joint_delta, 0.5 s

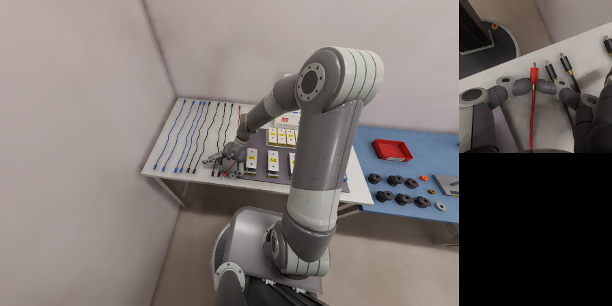R joints -9 32 18 120 6 62 -78, 333 264 841, -51 27 -82, 36 93 8, 5, tips 0 -18 158, 30 118 163, 0 11 160, -30 119 162. Torso joints 691. Base. Head 13 57. Camera 8 172 1547, 53 12 -84, 22 -98 0

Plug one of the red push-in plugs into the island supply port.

R504474505499490533501495t500507497i500495503m500490495r500493505 B500500500
